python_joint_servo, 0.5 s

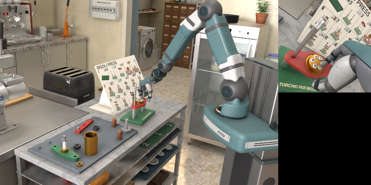R joints 62 22 125 -5 0, 307 -432 123, 0 0 -100, 47 -88 0, 25, tips 15 19 125, 16 73 126, 7 44 74. Torso joints 708. Base. Camera 754 992 670, -26 -91 -33, -96 26 6
arm.servo_j([1.081, 0.390, 2.190, -0.084, -0.004])
arm.gripper.move(0.025)
arm.move_thumb(0.015, 0.019, 0.125)
arm.move_index(0.016, 0.073, 0.126)
arm.move_middle(0.007, 0.044, 0.074)
torso.move(0.708)
base.move(0.000, 0.000, 0.000)

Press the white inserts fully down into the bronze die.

arm.servo_j([1.083, 0.454, 2.191, -0.148, -0.002])
arm.gripper.move(0.026)
arm.move_index(0.015, 0.075, 0.126)
arm.move_middle(0.007, 0.043, 0.074)
